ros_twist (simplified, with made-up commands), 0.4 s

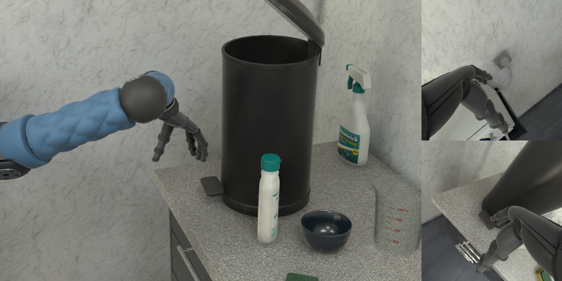R 256 -652 171, -6 16 -99, 33 -93 -17, 96, tips 17 -13 122, 29 106 123, 6 107 125, -18 107 121. L 495 -55 328, 0 0 -100, -100 0 0, 96, tips 17 13 122, 29 -106 123, 6 -107 125, -18 -107 121. Camera -1305 -377 958, 88 -21 -43, -23 -97 0

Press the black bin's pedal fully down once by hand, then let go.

right_twist: {linear: {x: -0.025, y: 0.070, z: 0.043}, angular: {x: 0.00, y: 0.00, z: 0.00}}
right_gripper: {position: 0.096}
right_thumb: {thumb_x: 0.000, thumb_y: 0.000, thumb_z: 0.000}
right_index: {index_x: 0.000, index_y: 0.000, index_z: 0.000}
right_middle: {middle_x: 0.000, middle_y: 0.000, middle_z: 0.000}
right_ring: {ring_x: 0.000, ring_y: 0.000, ring_z: 0.000}
left_twist: {linear: {x: 0.000, y: 0.000, z: 0.000}, angular: {x: 0.00, y: 0.00, z: 0.00}}
left_gripper: {position: 0.096}
left_thumb: {thumb_x: 0.000, thumb_y: 0.000, thumb_z: 0.000}
left_index: {index_x: 0.000, index_y: 0.000, index_z: 0.000}
left_middle: {middle_x: 0.000, middle_y: 0.000, middle_z: 0.000}
left_ring: {ring_x: 0.000, ring_y: 0.000, ring_z: 0.000}
